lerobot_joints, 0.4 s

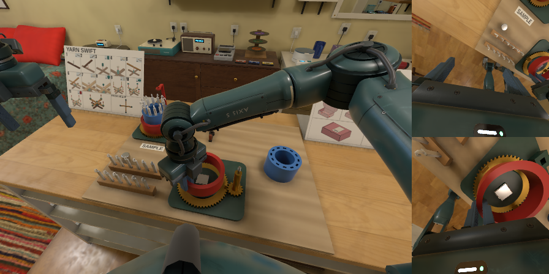R joints 99 11 -107 103 -84 73 47, 372 17 98, -1 0 -100, 68 -74 -1, 11. L joints -33 131 34 99 123 -80 29, 446 324 274, 0 0 -100, 0 -100 0, 110. Torso joints 396. Base. Head -6 43. Camera 112 -8 509, 73 -7 -68, -10 -100 0
{"right_j1.pos": 98.7, "right_j2.pos": 11.0, "right_j3.pos": -107.2, "right_j4.pos": 103.0, "right_j5.pos": -84.1, "right_j6.pos": 73.4, "right_j7.pos": 47.1, "right_grip.pos": 10, "left_j1.pos": -32.5, "left_j2.pos": 131.2, "left_j3.pos": 34.5, "left_j4.pos": 98.7, "left_j5.pos": 122.9, "left_j6.pos": -80.3, "left_j7.pos": 29.3, "left_grip.pos": 100, "t1.pos": 395.9, "forward.pos": 0.0, "left.pos": 0.0, "turn_left.pos": 0.0, "pan.pos": -5.7, "tilt.pos": 42.9}

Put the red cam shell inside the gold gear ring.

{"right_j1.pos": 98.2, "right_j2.pos": 10.7, "right_j3.pos": -108.2, "right_j4.pos": 103.5, "right_j5.pos": -85.9, "right_j6.pos": 72.6, "right_j7.pos": 48.2, "right_grip.pos": 0, "left_j1.pos": -32.5, "left_j2.pos": 131.2, "left_j3.pos": 34.5, "left_j4.pos": 98.7, "left_j5.pos": 122.9, "left_j6.pos": -80.3, "left_j7.pos": 29.4, "left_grip.pos": 100, "t1.pos": 396.0, "forward.pos": -0.1, "left.pos": 0.0, "turn_left.pos": 0.0, "pan.pos": -5.5, "tilt.pos": 43.0}
